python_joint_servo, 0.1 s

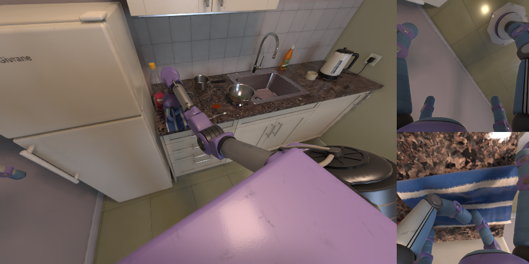R joints 50 -1 59 54 -141 -59, 733 -245 28, 0 0 -100, -41 91 1, 8, tips 0 7 149, 121 0 176, 0 34 179, -110 0 179. L joints -1 137 118 -70 81 -93, 444 406 289, 0 0 -100, 0 -100 0, 195, tips 0 110 179, 110 0 179, 0 -110 179, -110 0 179. Camera 88 -39 617, 57 -33 -75, -50 -87 0
right.servo_j([0.876, -0.019, 1.035, 0.951, -2.466, -1.023])
right.gripper.move(0.008)
right.move_thumb(0.000, 0.007, 0.149)
right.move_index(0.121, 0.000, 0.176)
right.move_middle(0.000, 0.034, 0.179)
right.move_ring(-0.110, 0.000, 0.179)
left.servo_j([-0.025, 2.395, 2.055, -1.223, 1.418, -1.629])
left.gripper.move(0.195)
left.move_thumb(0.000, 0.110, 0.179)
left.move_index(0.110, 0.000, 0.179)
left.move_middle(0.000, -0.110, 0.179)
left.move_ring(-0.110, 0.000, 0.179)

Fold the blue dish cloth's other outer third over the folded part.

right.servo_j([0.873, -0.039, 1.037, 0.937, -2.466, -1.014])
right.move_index(0.120, 0.000, 0.176)
right.move_middle(0.000, 0.034, 0.178)
left.servo_j([-0.025, 2.393, 2.055, -1.224, 1.420, -1.629])
